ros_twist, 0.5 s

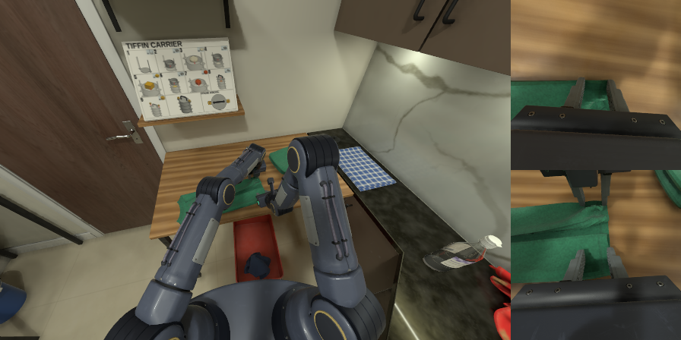R 559 -107 21, 74 20 -64, 26 -97 0, 35. L 684 -76 20, 24 3 -97, 16 -99 1, 35. Base. Head -7 46. Camera 54 -10 724, 69 -8 -72, -12 -99 0

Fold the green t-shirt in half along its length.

right_twist: {linear: {x: 0.000, y: -0.001, z: -0.010}, angular: {x: 0.00, y: 0.00, z: 0.00}}
right_gripper: {position: 0.035}
left_twist: {linear: {x: -0.001, y: 0.002, z: -0.011}, angular: {x: 0.00, y: 0.00, z: 0.00}}
left_gripper: {position: 0.035}
cmd_vel: {linear: {x: 0.000, y: 0.000}, angular: {z: 0.000}}
head: {pan: 0.00, tilt: 0.00}
